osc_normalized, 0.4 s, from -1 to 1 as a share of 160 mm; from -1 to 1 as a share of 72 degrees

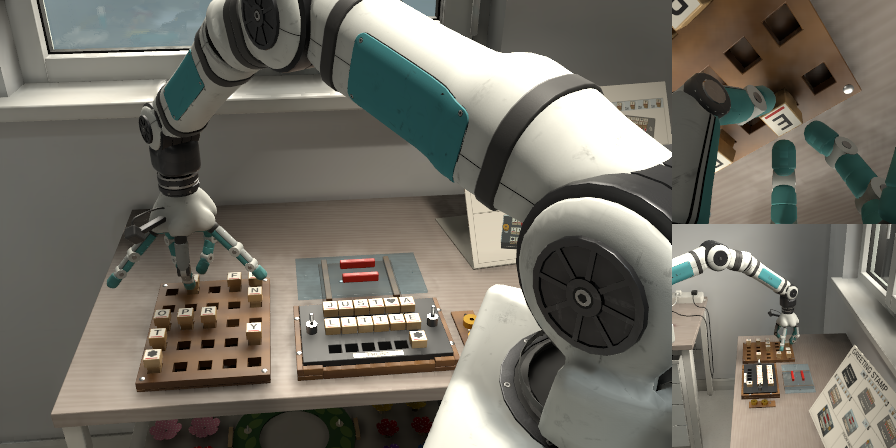R 666 -336 784, 0 0 -100, 48 -88 -1, 30, tips 0 -23 147, 113 -36 129, 14 19 147, -14 19 146, -113 -36 129. Base. Camera 99 367 1350, 35 -80 -48, -92 -40 -1

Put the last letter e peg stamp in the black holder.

[-0.001, 0.001, -0.029, 0.000, 0.000, 0.000, 0.63, 0.000, 0.000, 0.000, 0.000, 0.000, 0.000, 0.000, 0.000, 0.000, 0.006, -0.005, 0.000, 0.000, 0.000, 0.000, 0.000, 0.000, 0.000]
